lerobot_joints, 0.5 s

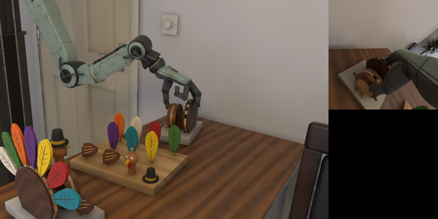R joints 14 24 97 18 -79 -22, 723 -73 123, 13 3 -99, 97 20 13, 86, tips 35 9 150, 29 122 150, 8 107 150, -13 51 67. Torso joints 635. Camera 925 -1184 477, -22 92 -32, 97 24 4
{"j1.pos": 14.1, "j2.pos": 23.8, "j3.pos": 96.7, "j4.pos": 18.3, "j5.pos": -79.4, "j6.pos": -22.1, "grip.pos": 75, "thumb_x.pos": 35.5, "thumb_y.pos": 9.2, "thumb_z.pos": 149.5, "index_x.pos": 29.0, "index_y.pos": 121.7, "index_z.pos": 150.0, "middle_x.pos": 7.9, "middle_y.pos": 107.5, "middle_z.pos": 149.7, "ring_x.pos": -13.4, "ring_y.pos": 51.2, "ring_z.pos": 67.1, "t1.pos": 635.4}

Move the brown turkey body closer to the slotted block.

{"j1.pos": 18.9, "j2.pos": 24.2, "j3.pos": 95.2, "j4.pos": 27.6, "j5.pos": -82.7, "j6.pos": -34.9, "grip.pos": 62, "thumb_x.pos": 22.7, "thumb_y.pos": 45.7, "thumb_z.pos": 144.7, "index_x.pos": 30.1, "index_y.pos": 99.0, "index_z.pos": 153.6, "middle_x.pos": 8.0, "middle_y.pos": 87.0, "middle_z.pos": 146.8, "ring_x.pos": -13.4, "ring_y.pos": 51.3, "ring_z.pos": 67.0, "t1.pos": 635.2}
